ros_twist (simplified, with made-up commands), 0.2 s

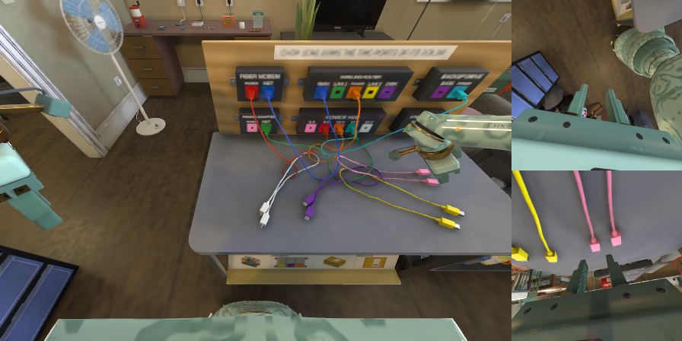R 481 -556 52, -7 -66 -75, 99 -11 0, 34. L 272 317 233, -17 12 -98, -58 -81 0, 34. Base. Head 0 51. Camera 154 0 476, 63 0 -78, 0 -100 0

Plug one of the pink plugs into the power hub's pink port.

right_twist: {linear: {x: 0.008, y: -0.014, z: -0.066}, angular: {x: 0.00, y: 0.00, z: -0.20}}
right_gripper: {position: 0.034}
left_twist: {linear: {x: 0.000, y: 0.000, z: 0.000}, angular: {x: 0.00, y: 0.00, z: 0.00}}
left_gripper: {position: 0.034}
cmd_vel: {linear: {x: 0.000, y: 0.000}, angular: {z: 0.00}}
head: {pan: 0.00, tilt: 0.00}
